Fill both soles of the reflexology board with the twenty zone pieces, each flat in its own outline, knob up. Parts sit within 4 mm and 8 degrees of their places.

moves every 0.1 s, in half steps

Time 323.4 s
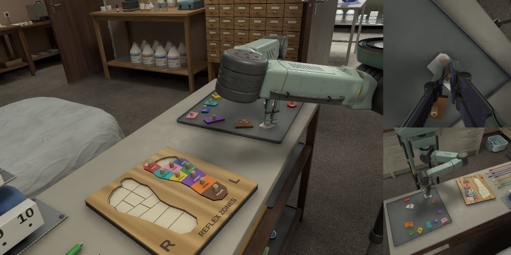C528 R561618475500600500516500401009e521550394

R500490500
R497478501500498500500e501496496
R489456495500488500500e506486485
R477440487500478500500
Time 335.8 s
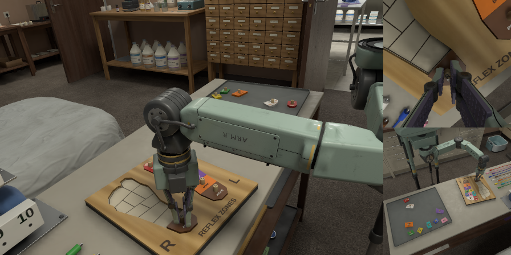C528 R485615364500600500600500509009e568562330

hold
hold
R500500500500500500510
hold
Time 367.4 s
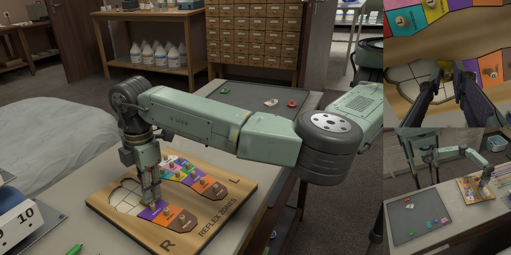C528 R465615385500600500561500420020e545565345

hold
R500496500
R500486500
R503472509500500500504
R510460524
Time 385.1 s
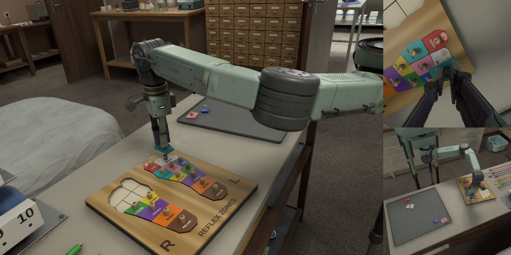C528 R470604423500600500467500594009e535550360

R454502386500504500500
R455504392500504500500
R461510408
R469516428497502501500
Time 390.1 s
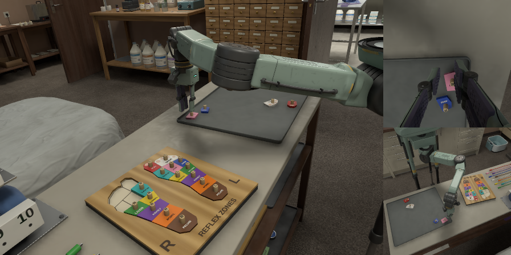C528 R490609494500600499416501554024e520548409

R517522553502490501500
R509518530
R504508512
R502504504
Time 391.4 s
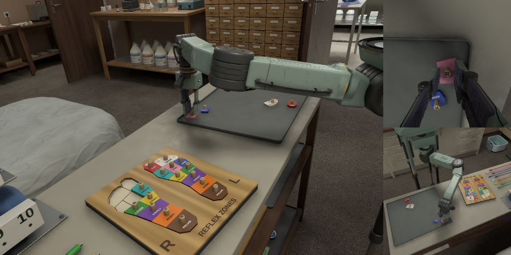C528 R492617502500600500414500550024e519552415

R500512500500500500476
hold
hold
R500500500
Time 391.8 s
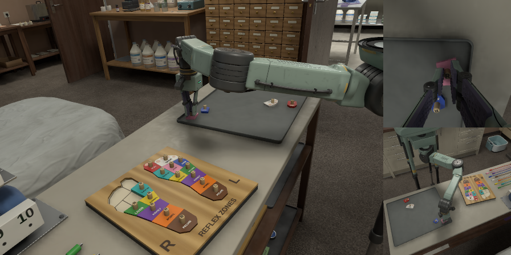C528 R492618502500600500414500550010e519553415

hold
hold
R500498500
R500490500
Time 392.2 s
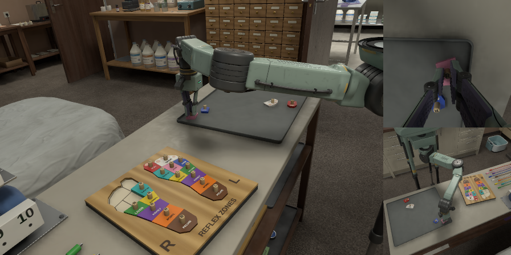C528 R492617502500600500414500550009e519553415

R499476497
R495454487500506500500
R488438468500514500500
R478446439500528500500
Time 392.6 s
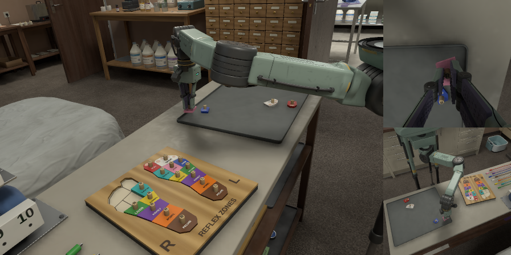C528 R491607497500600500417500556009e520548412

R469468414500538500500
R461488394498548499500
R458496384498554499500
R456500380498556499500
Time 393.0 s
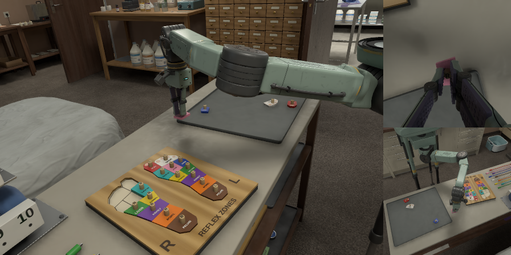C528 R483604474500600500443500582009e522547395

R457500379500556500500e516518412
R457502379500556500500
R457500381500556500500
R455500378498558499500
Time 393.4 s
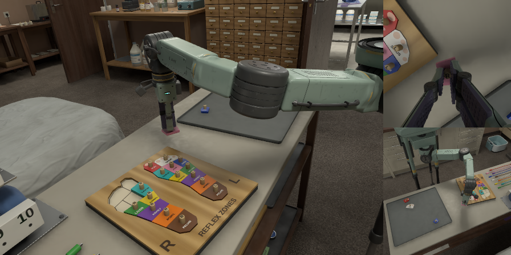C528 R474604447500600501481499598009e526551376

R457500379498556499500
R456500380499556502500
R457500379499556502500
R455500378500556500500
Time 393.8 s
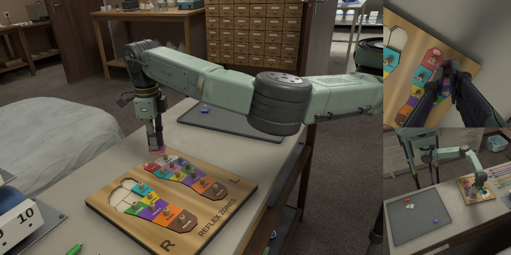C528 R466604425500600500517500599009e532553364

R457502379500558500500
R456502380499558502500
R458504384497554501500
R465510401497546501500
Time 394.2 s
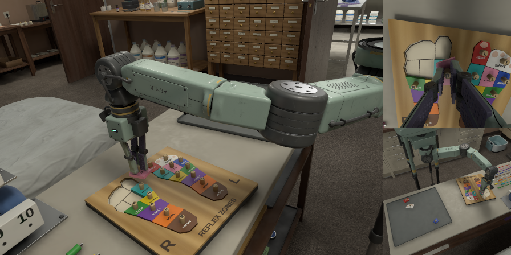C528 R456605396501600500558499581009e536555357

R474516424499536502500
R483514454499524502500
R490510476500512500500
hold
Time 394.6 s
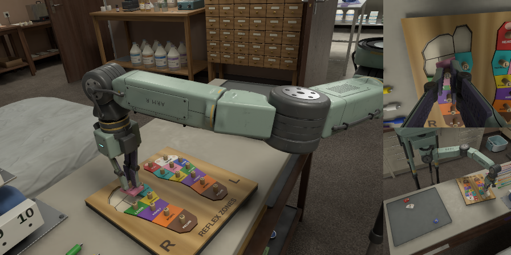C528 R453608387500600500570499572009e537557356

hold
hold
R500504500499506502500
R500508500500512500500
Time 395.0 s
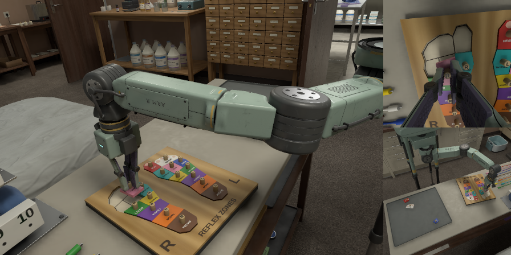C528 R453608387500600500571500570009e537557356

R500512500500512500500
R500516500500508500500
R500518500
R500518500500502500500
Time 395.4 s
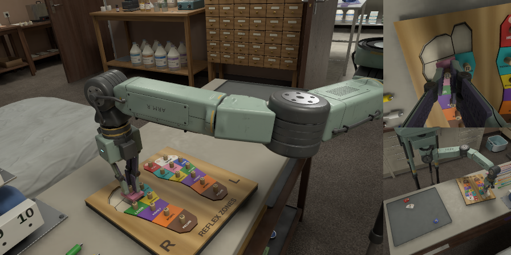C528 R453612387500600500575500566009e537559355

R500518500
R500516500
R500512500
R500508500
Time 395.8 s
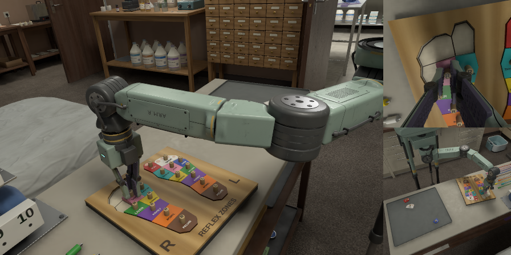C528 R453615387500600500576500565009e537560355

hold
hold
R500502500500500500510
hold
hold
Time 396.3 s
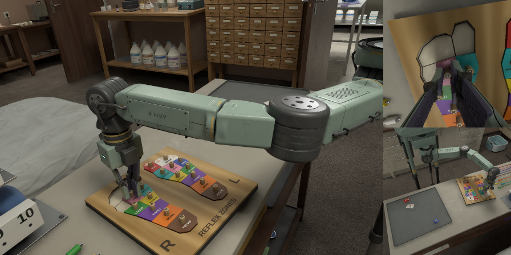C528 R453615387500600500576500565013e537561355

hold
R502498501
R501490503
R501480503500500500504
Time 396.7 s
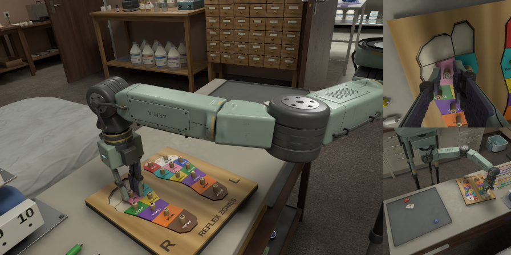C528 R453614387500600500576500565020e537560355

R504468512500498500500
R511460527
R523468552500496500500
R533484576500492500500
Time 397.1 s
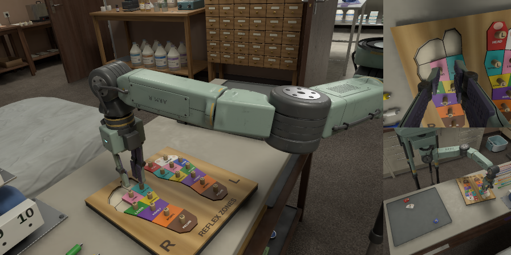C528 R455608391500600500575500566024e537557356

R540496595500490500500
R544498605500488500500e485502519
R547498609501488498500
R548500610501490498500
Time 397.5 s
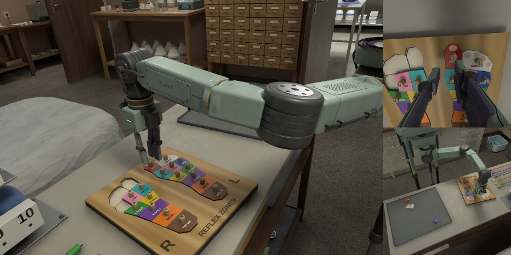C528 R464607415500600500569500573024e535556359

R549500613501490498500
R549500613500488500500
R547500612500488500500
R547500612501488498500
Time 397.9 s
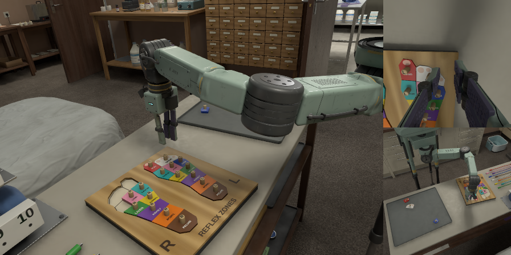C528 R474607439499600499563501578024e529554368

R547502612501488498500
R547502609500488500500
R550500611502490501500
R549498613503490499500
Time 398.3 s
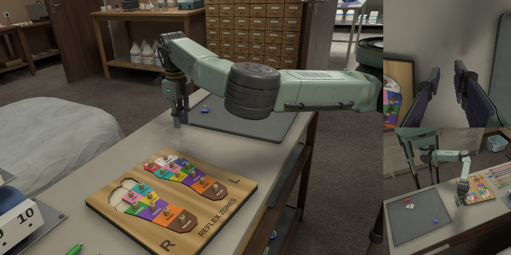C528 R485607464500600499556501583024e523553383

R547500609501488498500
R547500609500488500500
R549500613502488501500
R549500613502490501500e491504595
